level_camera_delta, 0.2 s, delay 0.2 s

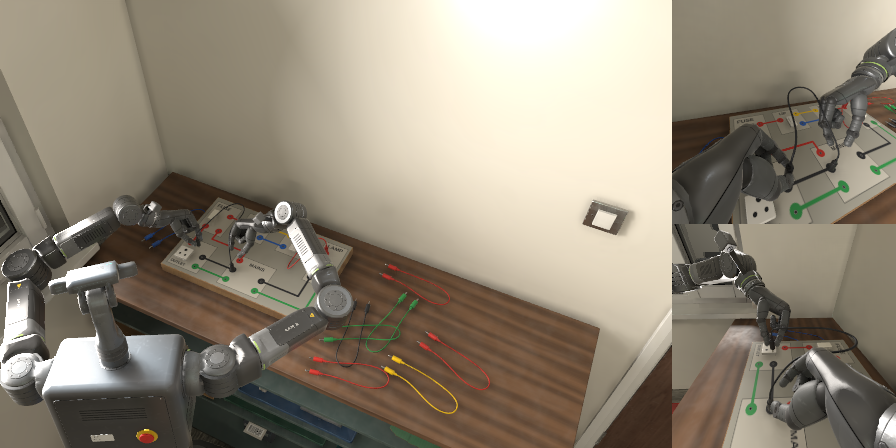R -273 1415 1195, -43 81 -40, -71 -3 71, 12, tips 15 28 125, 15 65 126, 7 44 74, -10 40 66, -21 39 60. L -395 1413 1232, 55 76 -35, -50 -3 -87, 1, tips 12 -35 124, 16 -57 126, 7 -45 65, -10 -42 58, -21 -41 53. Base. Camera 2364, 1 74 68, 100 -2 0

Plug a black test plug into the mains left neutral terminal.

R533449488500500500501t500500500i499500500m500500500r500500499l500500500 L502524497499500500499t504492498i502509497m500500499l500500499 B500500500
